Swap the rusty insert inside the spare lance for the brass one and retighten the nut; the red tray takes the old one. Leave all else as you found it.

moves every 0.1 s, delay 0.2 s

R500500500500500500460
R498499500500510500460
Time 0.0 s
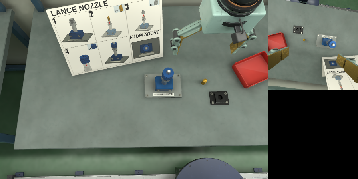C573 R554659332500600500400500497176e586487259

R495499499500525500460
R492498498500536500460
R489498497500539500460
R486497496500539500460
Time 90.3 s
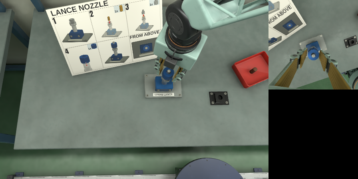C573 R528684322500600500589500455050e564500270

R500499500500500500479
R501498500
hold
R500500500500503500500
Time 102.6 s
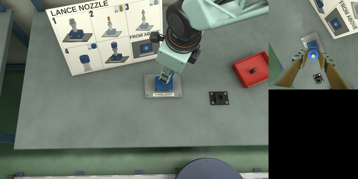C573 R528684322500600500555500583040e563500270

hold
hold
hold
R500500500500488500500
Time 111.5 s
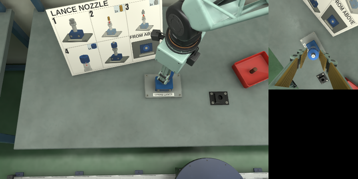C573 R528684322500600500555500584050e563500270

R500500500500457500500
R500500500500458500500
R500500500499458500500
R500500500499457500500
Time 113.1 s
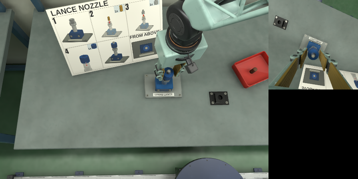C573 R528684322500600500406500466050e564500270

R500500500500458500500
R500500500500458500500
R500500500500458500500
R500500500500457500500
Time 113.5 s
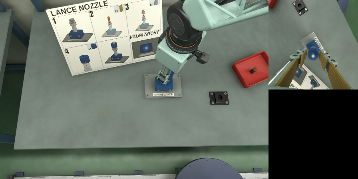C573 R528684322500600500444500417050e564500270

R500500500500457500500
R500500500500458500500
R500500500500458500500
R500500500500458500500
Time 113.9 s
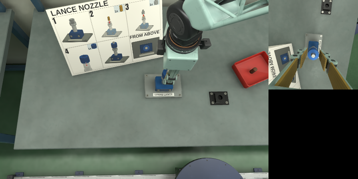C573 R528684322500600500503500400050e564500270

R500500500500458500500
R500500500500457500500
R500500500500457500500
R500500500500458500500
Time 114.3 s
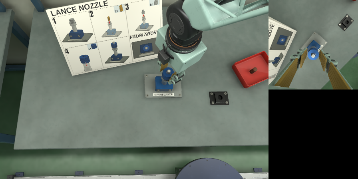C573 R528684322500600500561500420050e564500270

R500500500500458500500
R500500500500457500500
R500500500500459500500
R500500500500472500500
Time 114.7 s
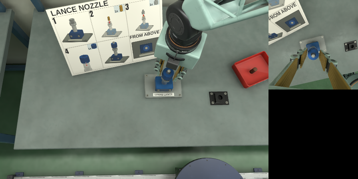C573 R528684322500600500596500471050e563500270

R500500500500488500500
hold
hold
R500500500500501500480
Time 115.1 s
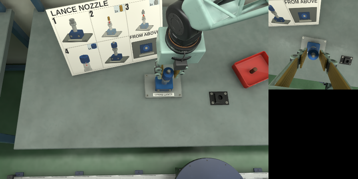C573 R528684322500600500600500505050e563500270

hold
hold
hold
hold
hold
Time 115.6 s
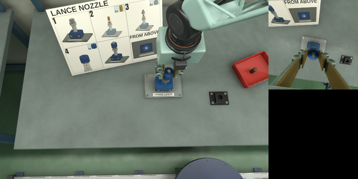C573 R528684322500600500600500504041e563500270

R500500500500501500500
R500500500500514500500
R500500500500530500500
R500500500500540500500
R500500500500542500500
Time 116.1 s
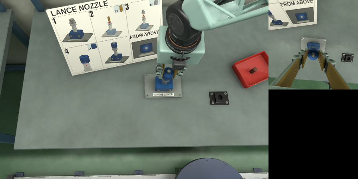C573 R528684322500600500600500490041e563500270

R500500500500542500500
R500500500500542500500
R500500500500542500500
R500500500500542500500
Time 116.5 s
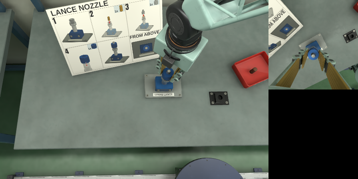C573 R528684322500600500576500435041e563500270

R500500500500542500500
R500500500500542500500
R500500500500542500500
R501500500500542500500
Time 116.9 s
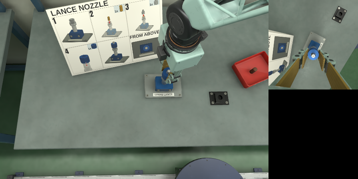C573 R528684322500600500524500403041e564500270

R501500500500542500500
R500500500500542500500
R500500500500542500500
R500500500500542500500
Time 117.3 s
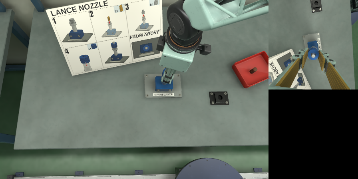C573 R528684322500600500464500407041e564500270

R500500500500542500500
R500500500500542500500
R500500500500542500500
R500500500500542500500
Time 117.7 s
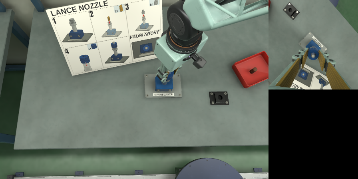C573 R528684322500600500416500445041e564500270

R500500500500542500500
R500500500500542500500
R500500500500542500500
R500500500500542500500
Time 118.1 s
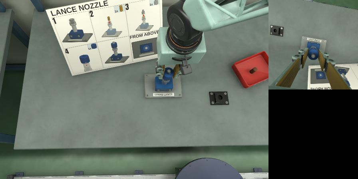C573 R528684322500600500401500511041e564500270

R500500500500542500500
R500500500500543500500
R500500500500542500500
R500500500499542500500
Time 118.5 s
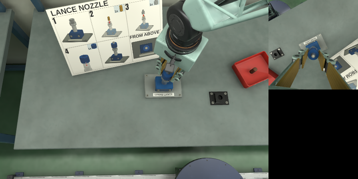C573 R528685322500600500426500567041e563500270

R500500500499539500500
R500500500500530500500
R500500500500521500500
R500500500500517500500
